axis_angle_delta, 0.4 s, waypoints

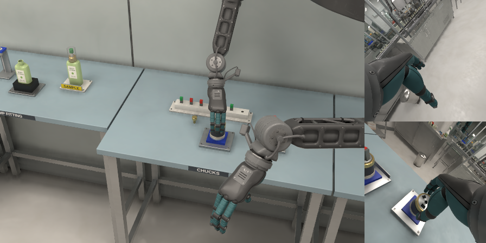R 178 -345 87, 0 -1 -100, 67 74 0, 66, tips 15 6 125, 21 87 126, 4 88 126, -12 88 121. L 598 95 292, 0 0 -100, -100 0 0, 96, tips 15 12 123, 21 -106 124, 4 -106 125, -13 -107 122. Base. Camera 1210 593 1171, -53 -59 -61, -74 67 0

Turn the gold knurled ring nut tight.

right position: 0.1 -0.2 0.1; rotation: 0.00 0.00 1.00 51.8; gripper: 6.6; thumb: 0.0 0.0 0.0; index: 0.0 0.0 0.0; middle: -0.1 0.1 0.0; ring: 0.0 0.0 0.0
left position: 0.1 0.0 0.0
base: 0.0 0.0 0.0
